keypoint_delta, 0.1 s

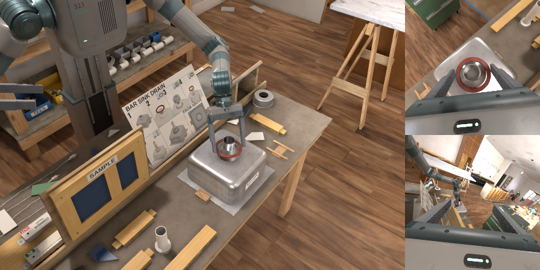R -464 616 784, 96 18 21, 26 -32 -91, 128. L 108 1006 969, 13 87 -47, -96 0 -27, 108. Base. Camera 1979, 0 70 72, 100 0 0

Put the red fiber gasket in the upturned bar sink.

R500500500500500500500500500 L500511500506500501494500498 B500500500
